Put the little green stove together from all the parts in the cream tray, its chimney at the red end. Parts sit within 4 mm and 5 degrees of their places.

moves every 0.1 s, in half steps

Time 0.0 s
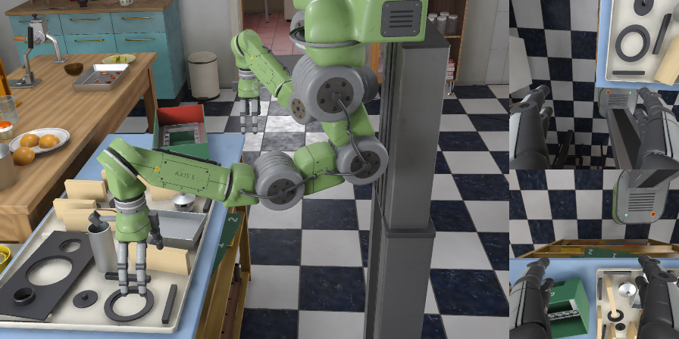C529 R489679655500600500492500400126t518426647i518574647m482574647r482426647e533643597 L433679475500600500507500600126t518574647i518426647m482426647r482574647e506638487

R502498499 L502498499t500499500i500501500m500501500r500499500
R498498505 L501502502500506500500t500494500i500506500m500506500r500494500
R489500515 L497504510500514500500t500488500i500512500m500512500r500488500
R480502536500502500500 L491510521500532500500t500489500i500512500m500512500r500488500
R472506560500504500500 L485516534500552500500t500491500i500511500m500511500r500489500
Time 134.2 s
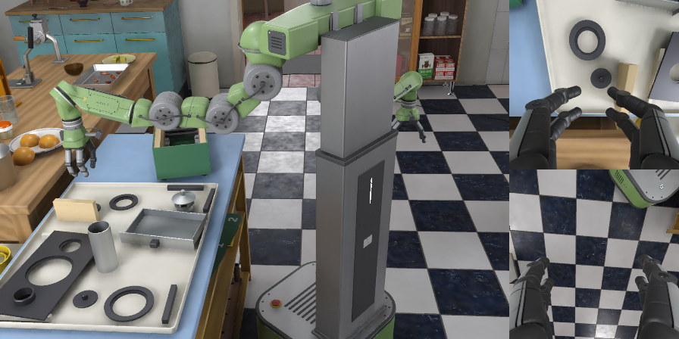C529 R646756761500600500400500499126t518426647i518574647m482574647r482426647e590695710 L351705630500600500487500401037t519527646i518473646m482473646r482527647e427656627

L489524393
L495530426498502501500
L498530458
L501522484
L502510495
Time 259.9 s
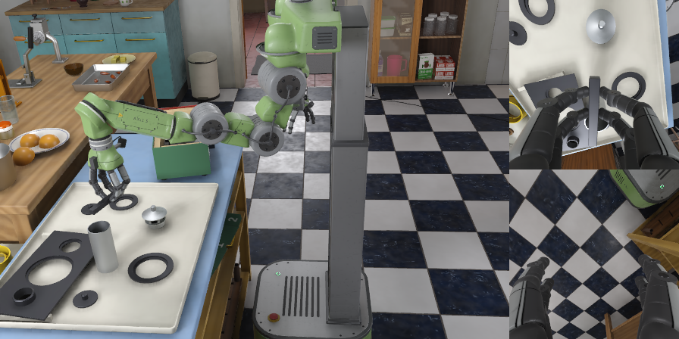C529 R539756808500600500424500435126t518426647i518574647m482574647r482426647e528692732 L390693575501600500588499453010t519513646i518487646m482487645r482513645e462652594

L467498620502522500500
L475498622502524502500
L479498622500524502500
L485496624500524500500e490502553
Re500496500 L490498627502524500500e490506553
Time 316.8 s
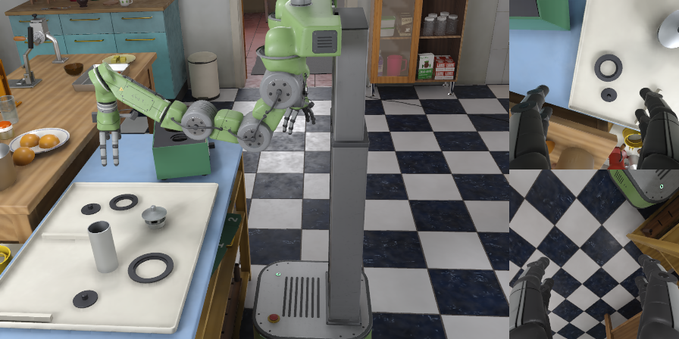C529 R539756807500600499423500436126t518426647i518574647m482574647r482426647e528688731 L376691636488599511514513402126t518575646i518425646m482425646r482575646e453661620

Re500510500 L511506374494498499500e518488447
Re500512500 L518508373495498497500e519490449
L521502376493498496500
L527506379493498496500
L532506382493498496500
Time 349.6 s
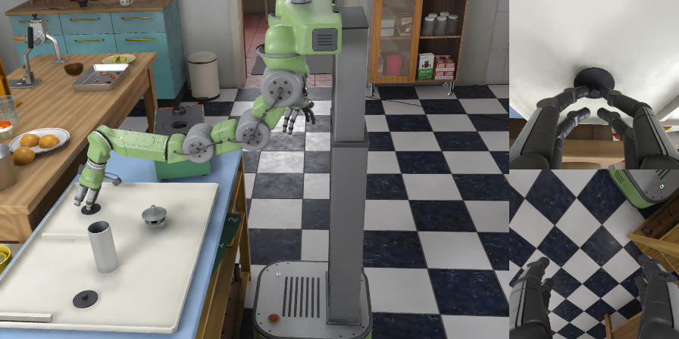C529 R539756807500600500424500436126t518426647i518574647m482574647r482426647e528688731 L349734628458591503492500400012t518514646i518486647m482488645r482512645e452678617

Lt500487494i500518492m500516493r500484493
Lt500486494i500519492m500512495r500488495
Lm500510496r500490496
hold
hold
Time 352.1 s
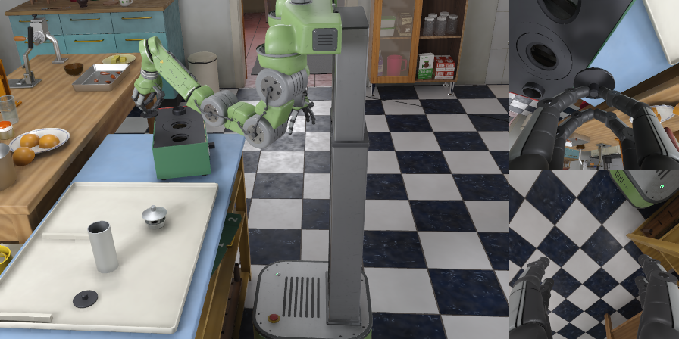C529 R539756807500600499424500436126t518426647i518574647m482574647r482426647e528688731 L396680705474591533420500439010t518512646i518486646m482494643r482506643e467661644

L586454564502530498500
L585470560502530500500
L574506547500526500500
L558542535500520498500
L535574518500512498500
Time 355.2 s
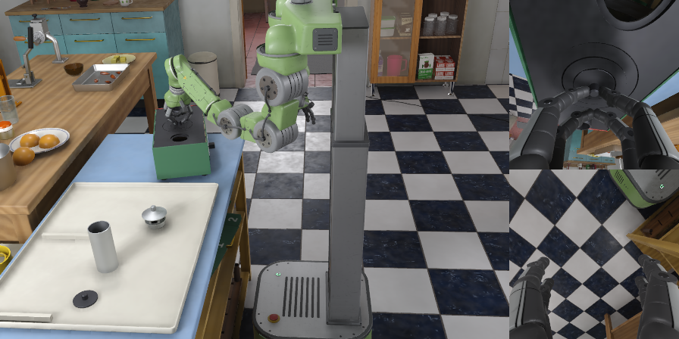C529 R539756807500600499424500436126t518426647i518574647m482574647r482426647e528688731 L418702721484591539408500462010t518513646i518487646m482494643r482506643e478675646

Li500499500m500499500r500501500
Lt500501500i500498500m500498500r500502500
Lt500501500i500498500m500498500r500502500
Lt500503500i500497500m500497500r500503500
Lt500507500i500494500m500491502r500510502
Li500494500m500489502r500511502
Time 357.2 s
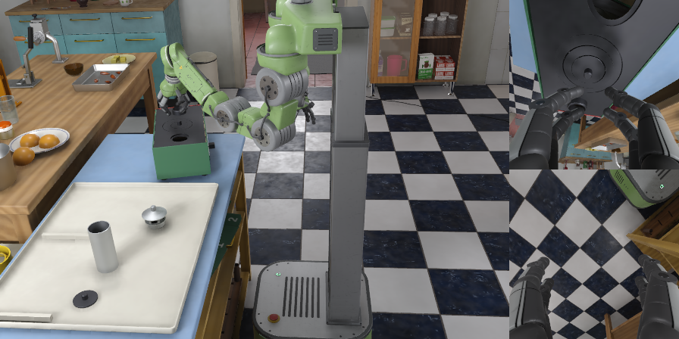C529 R539756807500600499424500436126t518426647i518574647m482574647r482426647e528688731 L414690717482591539409500458030t518523647i518477647m482477646r482523646e475668646

L423484432500474500500
L415494420500470500500
L417502410500468500500
L420502407500468500500
L425502404500468502500
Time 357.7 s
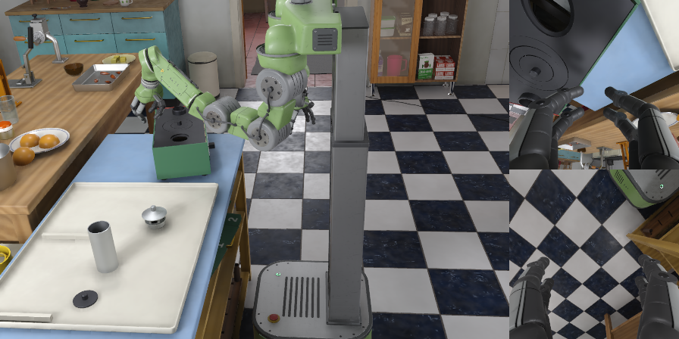C529 R539756807500600499424500436126t518426647i518574647m482574647r482426647e528688731 L393688697474591533423501436030t518523647i518477647m482477646r482523646e467666640

L428500400498468502500
L433502397498468500500
L433502393500468500500
L438502390500468502500
L445502388500470502500
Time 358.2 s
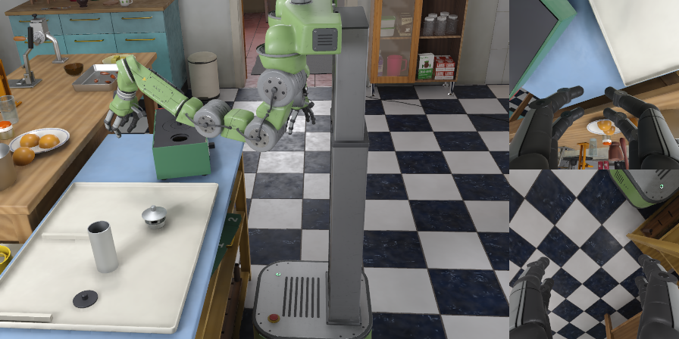C529 R539756807500600499424500436126t518426647i518574647m482574647r482426647e528688731 L374689671466591524444501417030t518523647i518477647m482477646r482523646e461665630

L450502384500470500500
L454502381500468500500
L459502380498468502500
L463502379498468502500
L468502376500468502500
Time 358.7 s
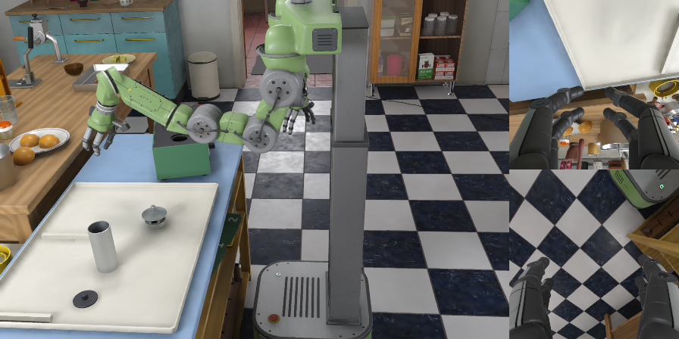C529 R539756807500600499424500436126t518426647i518574647m482574647r482426647e528688731 L362690640461591513468500405030t518523647i518477647m482477646r482523646e456664620

L473502373500468500500
L479502371500468500500
L485500372500468502500
L491502371498470502500
L496502370498470500500
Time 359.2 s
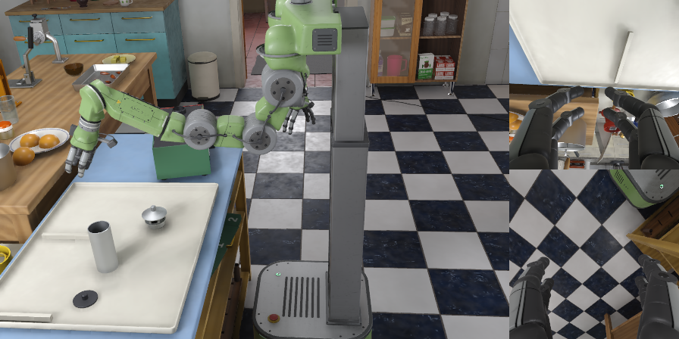C529 R539756807500600499424500436126t518426647i518574647m482574647r482426647e528688731 L356691607459591502496500400030t518523647i518477647m482477646r482523646e454663608

L500502369500468500500
L506502368500468502500
L512500370498468502500
L519502369498468500500
L524502370500468500500
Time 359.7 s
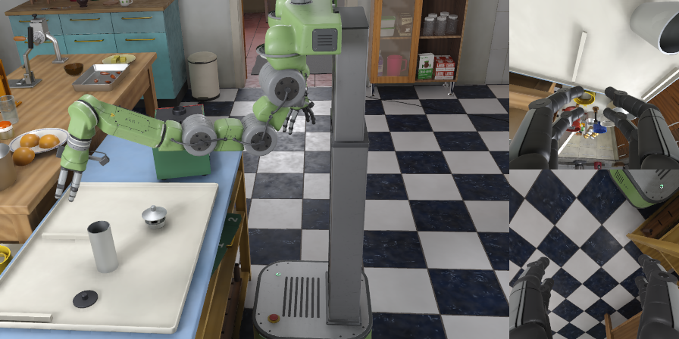C529 R539756807500600500424500436126t518426647i518574647m482574647r482426647e528688731 L358692573460591490524500403030t518523647i518477647m482477646r482523646e453662596

L528502371500470502500
L535502370498470502500
L540502372498468502500
L546500373498468500500
L549504378500468500500
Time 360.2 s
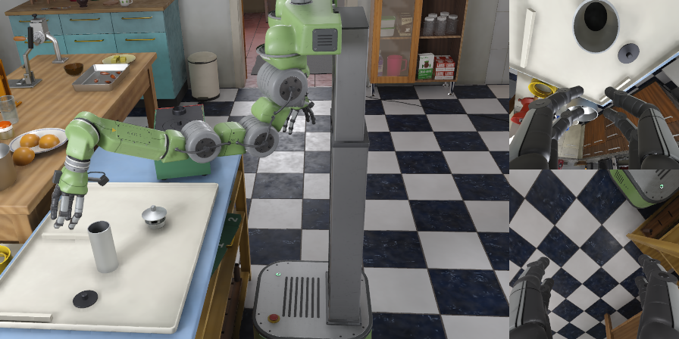C529 R539756807500600500424500436126t518426647i518574647m482574647r482426647e528688731 L367693539464591479550500413030t518523647i518477647m482477646r482523646e456661583

L548518392500472502500
L544534411498476502500
L531562443498486500500
L519584469498492500500
L511600488
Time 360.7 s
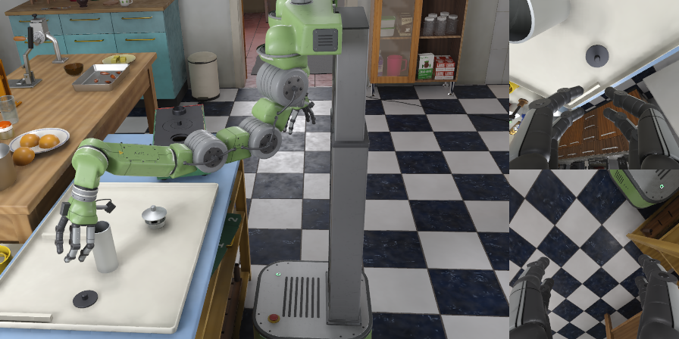C529 R539756807500600500424500436126t518426647i518574647m482574647r482426647e528688731 L376705519468591473564500423030t518523647i518477647m482477646r482523646e460666576

L505596495
L505580497500498502500
L504558499
L502534498
L502516500
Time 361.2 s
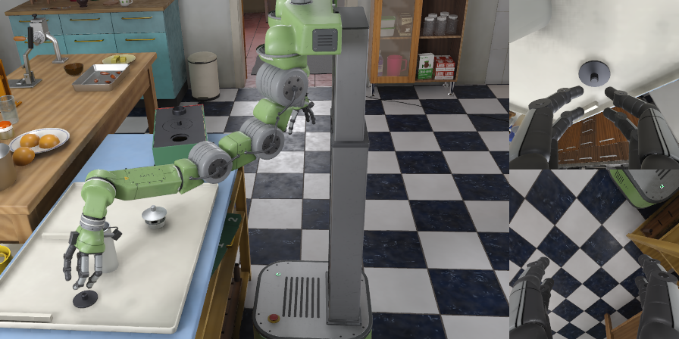C529 R539756807500600500424500436126t518426647i518574647m482574647r482426647e528688731 L377723518468591473565500424030t518523647i518477647m482477646r482523646e462674577

hold
hold
hold
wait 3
L502498502
hold
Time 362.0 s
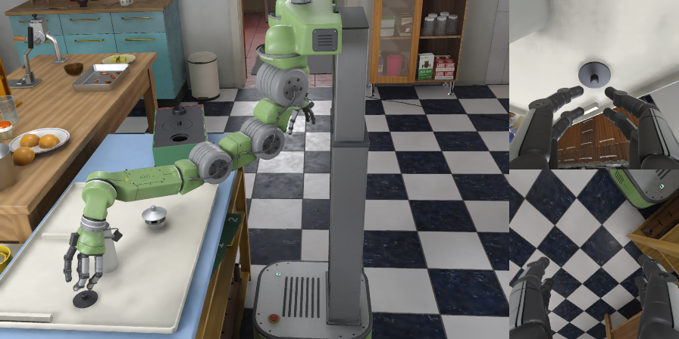C529 R539756807500600500424500436126t518426647i518574647m482574647r482426647e528688731 L377724518468591473565500424030t518523647i518477647m482477646r482523646e462674577

hold
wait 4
L500508498
L497516497
L495528495500500498500
L493532492
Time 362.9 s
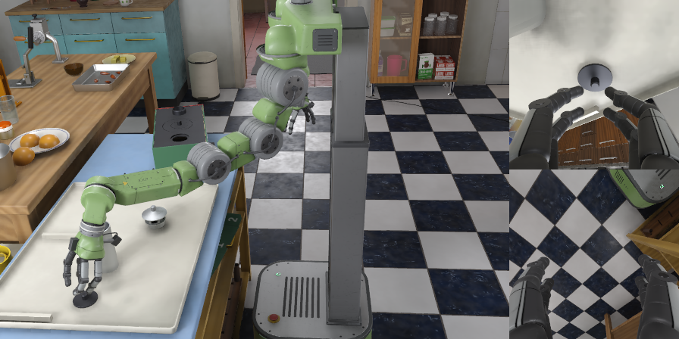C529 R539756807500600500424500436126t518426647i518574647m482574647r482426647e528688731 L376728518468591473565500424030t518523647i518477647m482477646r482523646e461674576

L494532490
L495524493
L498516498
L500508498
hold
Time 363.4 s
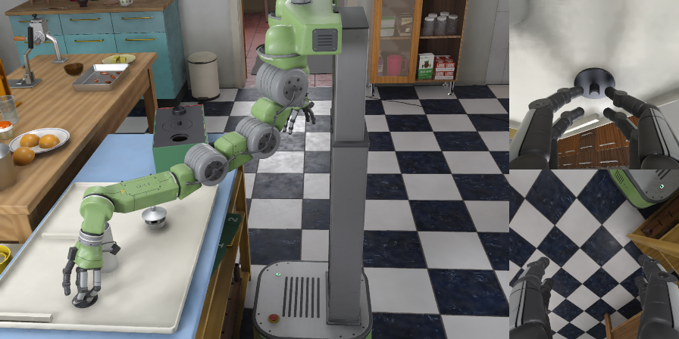C529 R539756807500600500424500436126t518426647i518574647m482574647r482426647e528688731 L375734516468591473565500424030t518523647i518477647m482477646r482523646e459674575

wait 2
Lt500494500i500505500m500505500r500495500
Lt500489500i500511500m500511500r500489500
Lt500491500i500509500m500509500r500491500
Lt500496498i500507498m500507498r500493498
Lt500492496i500513495m500512495r500488495
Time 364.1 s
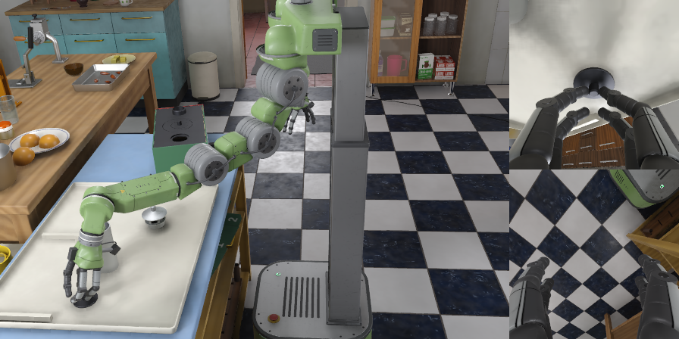C529 R539756807500600500424500436126t518426647i518574647m482574647r482426647e528688731 L375734516468591473565500424013t518514647i518485647m482486646r482514646e459674575

Lt500487494i500519491m500518492r500482492
hold
Lt500487495
Li500518493
hold
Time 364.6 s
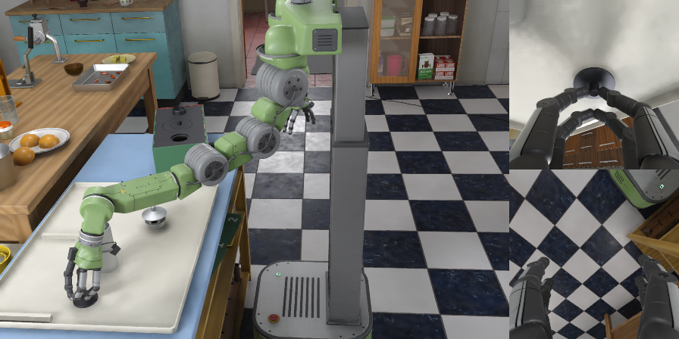C529 R539756807500600500424500436126t518426647i518574647m482574647r482426647e528688731 L375734516468591473565500424010t518513646i518486646m482494643r482506643e459674575

hold
L502484500
L502466500
L502436500
L501412504
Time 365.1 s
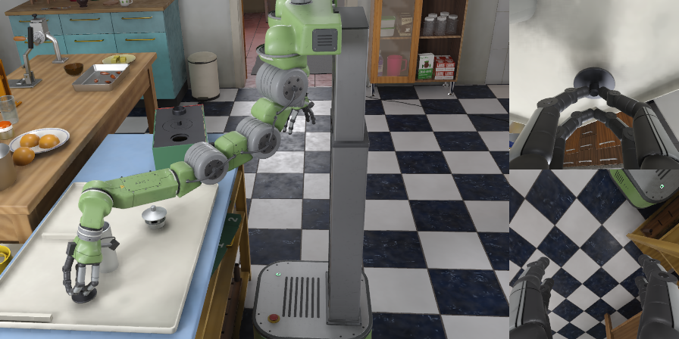C529 R539756807500600500424500436126t518426647i518574647m482574647r482426647e528688731 L375728516468591473565500424010t518513646i518486646m482494643r482506643e460672575

L495388511500502500500
L490378526500506500500
L483384551500514500500
L475398578500520500500
L469424606500528500500
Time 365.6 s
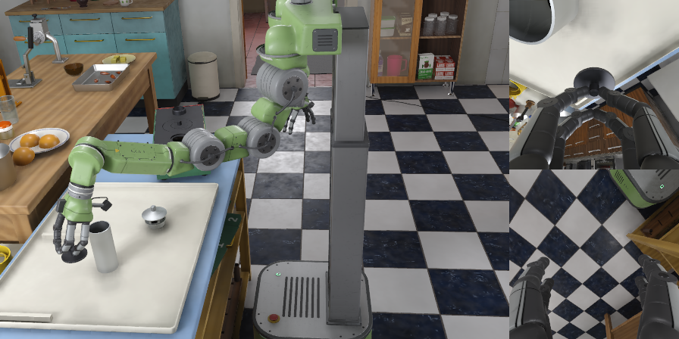C529 R539756807500600500424500436126t518426647i518574647m482574647r482426647e528688731 L371700526466591475558500419010t518513646i518487646m482494643r482506643e458663578

L464448625500532500500
L468476636500534498500
L473488640502536498500
L482494639502538500500
L488494639502536500500
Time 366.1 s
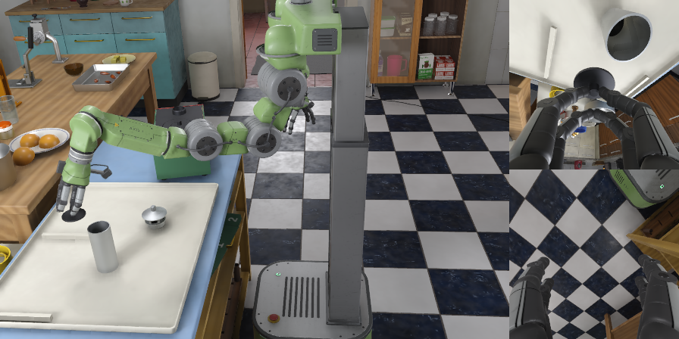C529 R539756807500600500424500436126t518426647i518574647m482574647r482426647e528688731 L363693560460590486532499405010t518513646i518487646m482494643r482506643e457663591

L494496638502536500500
L501496637500536498500
L507496635500536498500
L512496632502536500500
L519496629502536500500
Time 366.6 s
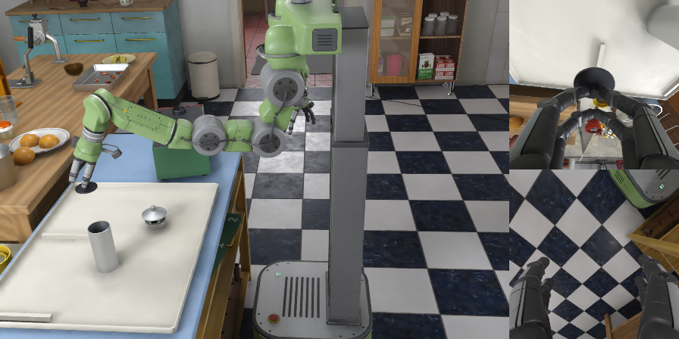C529 R539756807500600500424500436126t518426647i518574647m482574647r482426647e528688731 L363692595458591499501499400010t518513646i518486646m482494643r482506643e460666604

L523496628502536500500
L530496625502536498500e516512540
L537496623502536498500e518512539
L541494620500536500500e520508537
L546494617500536500500e523504536
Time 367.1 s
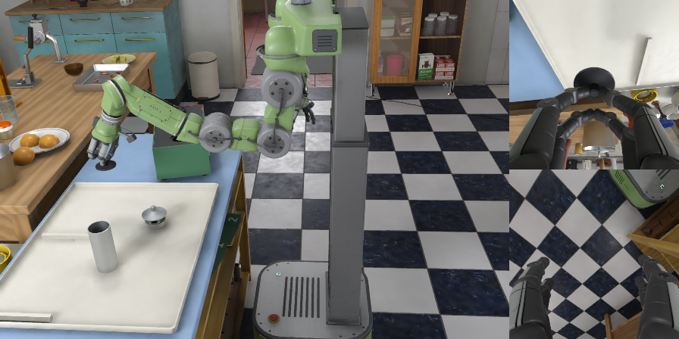C529 R539756807500600500424500436126t518426647i518574647m482574647r482426647e528689731 L371691628459590512470499405010t518513646i518486646m482494643r482506643e466669614

L551496612502536498500e524506532
L554496608502536498500e522504529
L559496605500536498500e524504530
L564494602502536500500e527504528
L569496595502536498500e527504524
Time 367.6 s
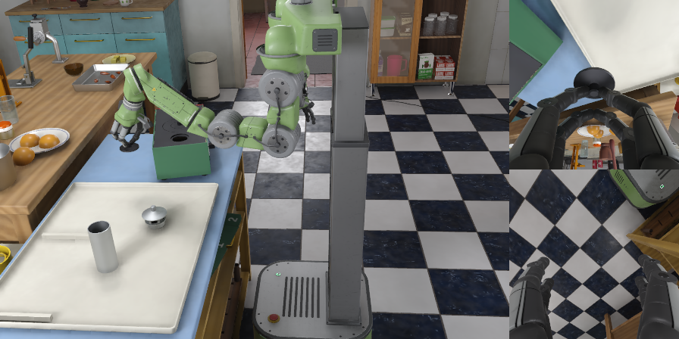C529 R539756807500600499424500436126t518426647i518574647m482574647r482426647e528688731 L385690657465590524441499419010t518513646i518486646m482494643r482506643e472670622

L574496592502538498500e527504524
L575494588500536498500e528502522
L578496583500536498500e526504520
L579496577500536500500e529504519
Re500498500 L582500573500536500500e522516519
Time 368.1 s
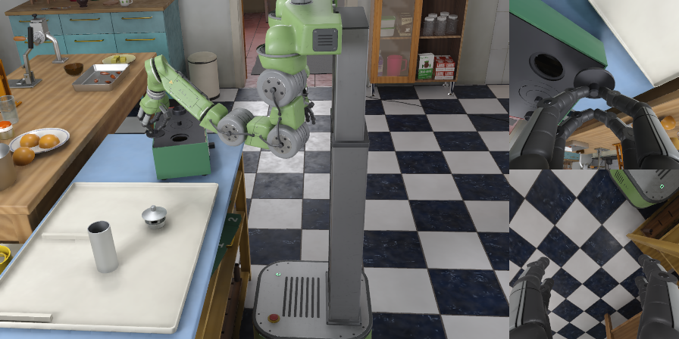C529 R539756807500600499424500436126t518426647i518574647m482574647r482426647e528688731 L405690680475591534419499442010t518513646i518486646m482494643r482506643e480672628

Re500494500 L580506565502532498500e523520515
L572514553502528498500
L553520536500522498500
L536526522500514498500
L517522508500508498500
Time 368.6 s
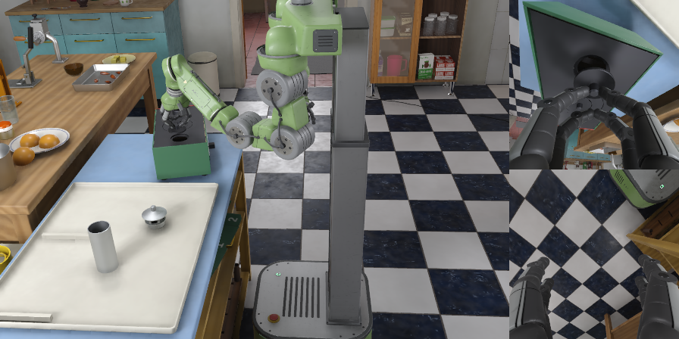C529 R539756807500600499424500436126t518426647i518574647m482574647r482426647e528688731 L421694693483590539408500461010t518513646i518486646m482494643r482506643e486676630

L506512499
L500502498
L500500498
hold
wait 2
Li500519491
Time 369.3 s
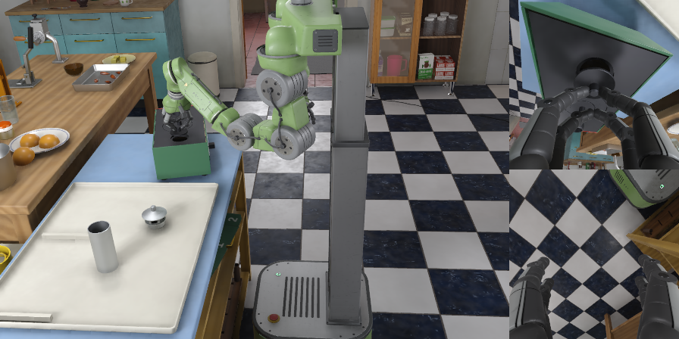C529 R539756807500600499424500436126t518426647i518574647m482574647r482426647e528688731 L421696693484591539407500462010t518513646i518486646m482494643r482506643e486677630

L501498496
L501498494
hold
hold
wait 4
Re500488502 L502506498
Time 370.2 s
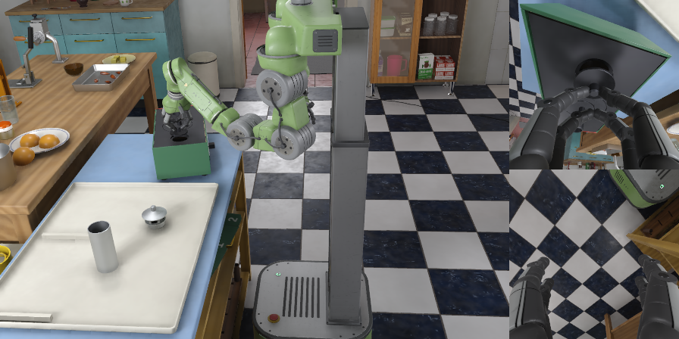C529 R539756807500600499424500436126t518426647i518574647m482574647r482426647e528688731 L421696693484590539407500462010t518513646i518487646m482494643r482506643e486677630

L505516497
L505526497
L503530497
L500520498
L500512498
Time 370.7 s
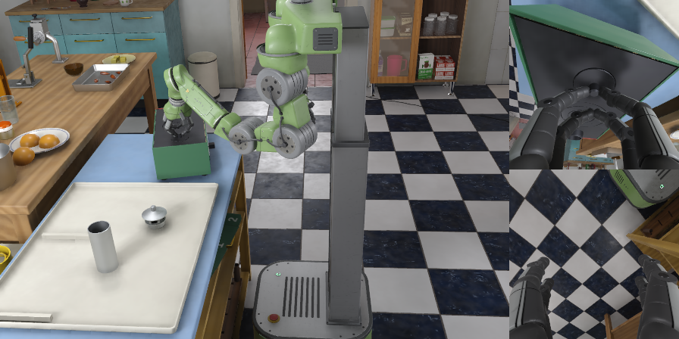C529 R539756807500600499424500436126t518426647i518574647m482574647r482426647e528686731 L421702693484591539407500462010t518513646i518487646m482494643r482506643e487680629

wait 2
Lt500491496i500514494m500507497r500493497
Lt500497499i500505498m500503499r500497499
Lt500501500i500499500m500499500r500501500
Lt500501500i500499500m500499500r500501500
Lt500502500i500498500m500498500r500502500
Lt500502500i500498500m500498500r500502500
Lt500506500i500494500m500493501r500507501
Lt500506500i500492500m500490502r500511502
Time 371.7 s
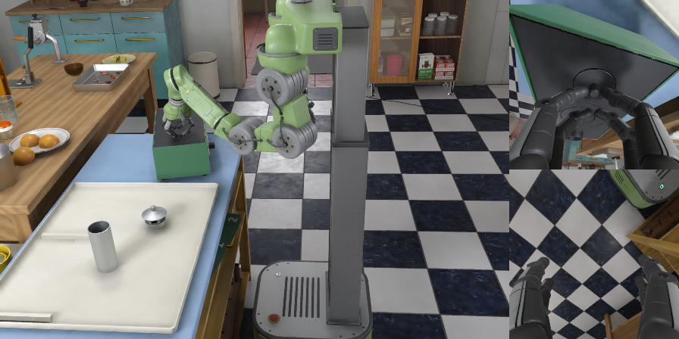C529 R539756807500600499424500436126t518426647i518574647m482574647r482426647e528686731 L421702693484591539407500462017t518517646i518483646m482490644r482509644e488680629

Lt500505500i500492500m500489502r500511502
Lt500503500i500493500m500492502r500508502
Lr500505501
Li500497501m500497501r500503501
hold
Li500502501
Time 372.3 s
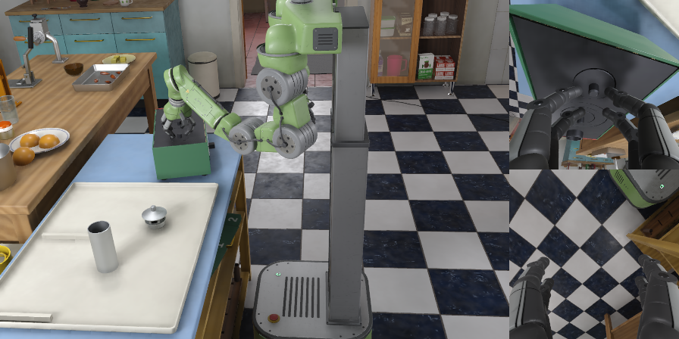C529 R539756807500600499424500436126t518426647i518574647m482574647r482426647e528686731 L421702693484591539407500462031t518522646i518475647m482479646r482521646e488680628

Lt500497499i500504499m500504499r500496499
L502498498t500496499i500506498m500507498r500493498
L502486498t500502500i500500499m500499500r500501500
L500470498t500515501i500487501m500484501r500516501
L499442496500498500500t500523501i500478501m500474501r500526501
L494426490500492500500t500520501i500480501m500477501r500523501
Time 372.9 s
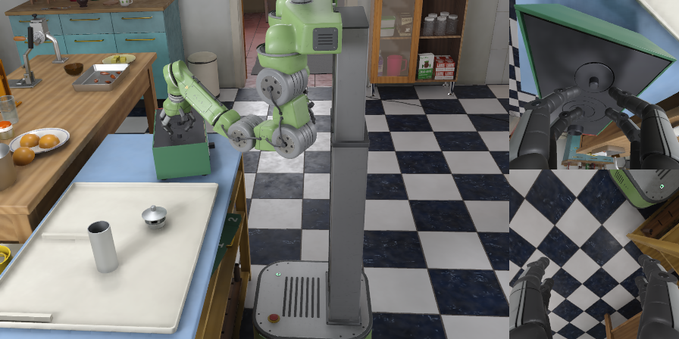C529 R539756807500600499424500436126t518426647i518574647m482574647r482426647e528686731 L421696693484591539408500462048t518533647i518468647m482470647r482530647e486677629

L478432477499480496500t500511500i500488500m500486500r500514500e476458507
L462456459498466489500e467470503
Re500500500 L442480438500450484500e466474495
L427496421500436480500
L424502408500428480500
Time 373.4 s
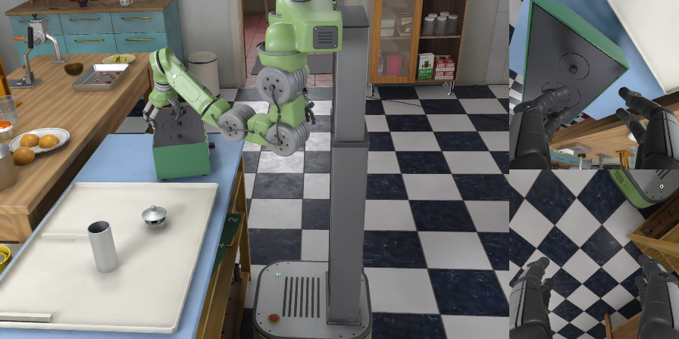C529 R539756807500600500424500436126t518426647i518574647m482574647r482426647e528686731 L409686681481593533427509432071t518544647i518457647m482456647r482544647e479668629

L428502400500426480500e463484482
L431500395500424482500
L435500394502424482500
L440502391501424484500
L447502386501424484500
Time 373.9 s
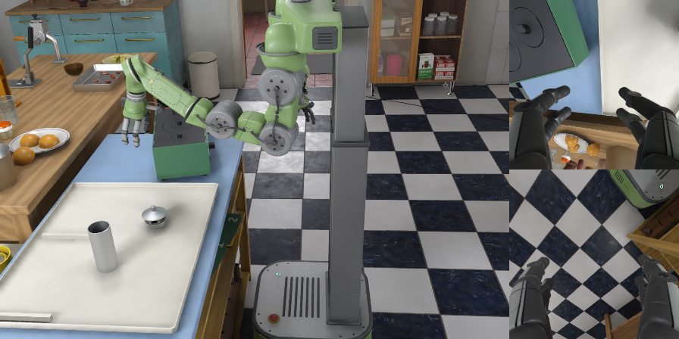C529 R539756807500600499424500436126t518426647i518574647m482574647r482426647e528686731 L391687654481596521487519403071t518544647i518456647m482456647r482544647e470662622

L452502381501424484500
L457500378501424486500
L464502375501424486500
L470502375501422486500e472478459
L475502372501422488500
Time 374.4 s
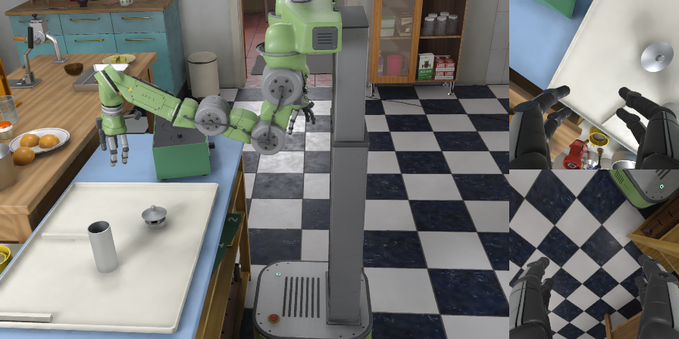C529 R539756807500600499424500436126t518426647i518574647m482574647r482426647e528686732 L381688622484598510555517418071t518544647i518456647m482456647r482544647e462654612

L482500369501424488500
L488502366501424488500e478480452
L495502366502422490500e476488450
L501502365500422490500e479494446
L509502365500422490500e479492444
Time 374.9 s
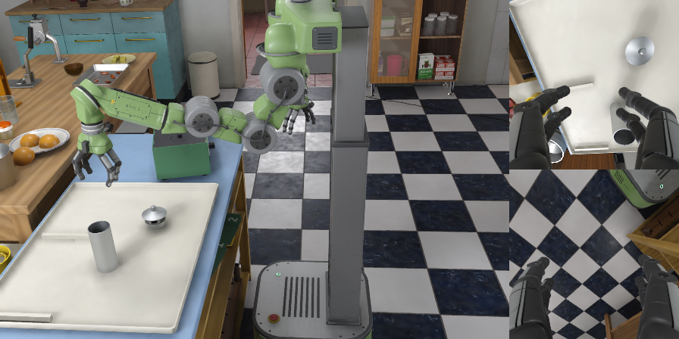C529 R539756807500600500424500436126t518426647i518574647m482574647r482426647e528686732 L378689588491600503596510473071t518544647i518456647m482456647r482544647e456649599

L517502365500422490500e482490441
L521502367500424490500e485492439
L524508382498432491500e490494444
L524516401497442493500e496496454
Re500496500 L518526436499462496500e498508471
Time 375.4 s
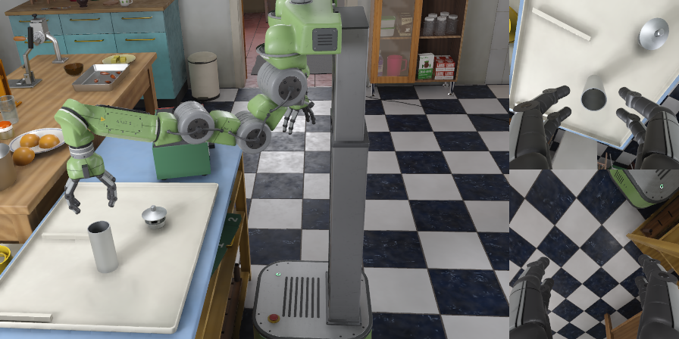C529 R539756807500600500424500436126t518426647i518574647m482574647r482426647e528686731 L382691559499600500595501530071t518544647i518456647m482456647r482544647e453647585

L514534466498480498500
L506530489
L502516498
hold
L502500500500500500500
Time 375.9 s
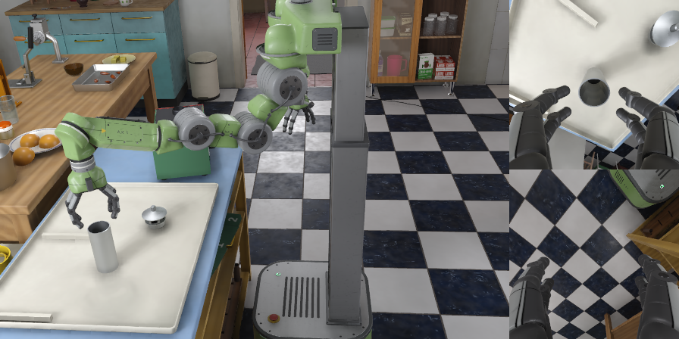C529 R539756807500600500424500436126t518426647i518574647m482574647r482426647e528686732 L384697552500600500590500543071t518544647i518456647m482456647r482544647e453650583

hold
L502498500
hold
hold
L502498502
hold
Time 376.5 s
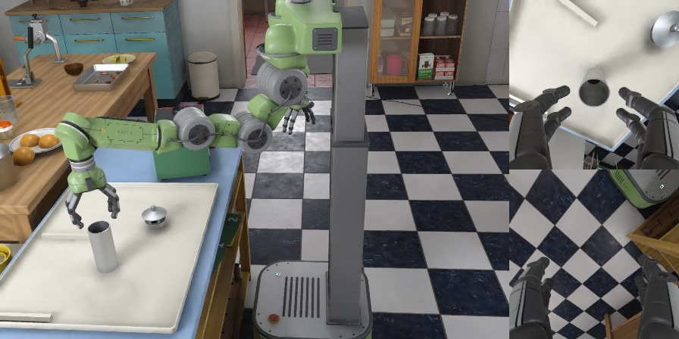C529 R539756807500600500424500436126t518426647i518574647m482574647r482426647e528686732 L384697552501600500590499543071t518544647i518456647m482456647r482544647e453650583

L503498503
hold
hold
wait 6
L502500498
hold
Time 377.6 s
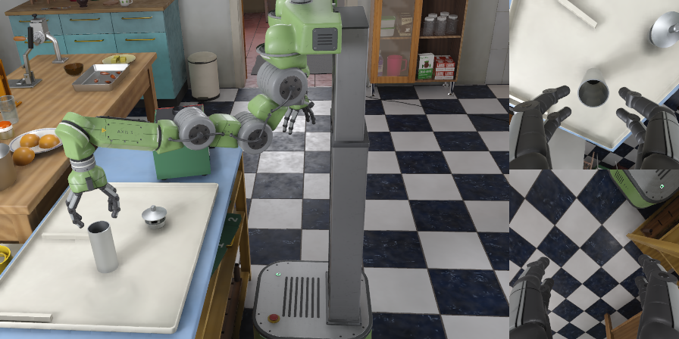C529 R539756807500600500424500436126t518426647i518574647m482574647r482426647e528686732 L384697553501600500590499543071t518544647i518456647m482456647r482544647e453650583

hold
hold
L502510498
L502524498500500502500
L502536498
L500542498
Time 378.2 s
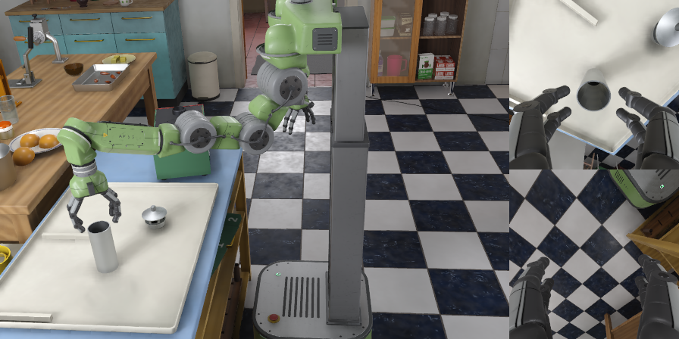C529 R539756807500600500424500436126t518426647i518574647m482574647r482426647e528686732 L384701552500600500590500543071t518544647i518456647m482456647r482544647e453654583

L500542498
L502538498
L502524500
L502512500
L502502500
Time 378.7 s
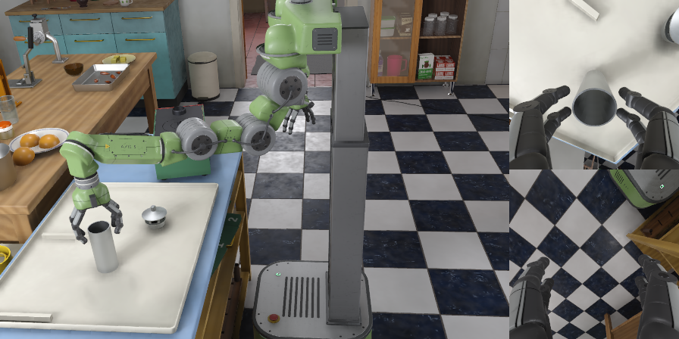C529 R539756807500600500424500436126t518426647i518574647m482574647r482426647e528686732 L384710552500600500590500543071t518544647i518456647m482456647r482544647e454658583

hold
hold
Lt500494500i500506500m500506500r500494500
Lt500489500i500511500m500511500r500489500
Lt500488500i500512500m500512500r500488500
Lt500488500i500512500m500512500r500488500
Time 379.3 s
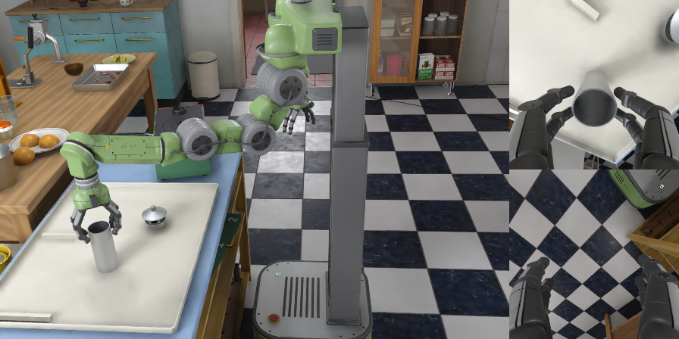C529 R539756807500600500424500436126t518426647i518574647m482574647r482426647e528686732 L384710552500600500590500543053t518534647i518465647m482465647r482535647e454658583

hold
Lt500493498i500510498m500510498r500490498
Lt500483494i500525492m500524492r500477492
Lt500473489i500538484m500538484r500464484
Lr500464485
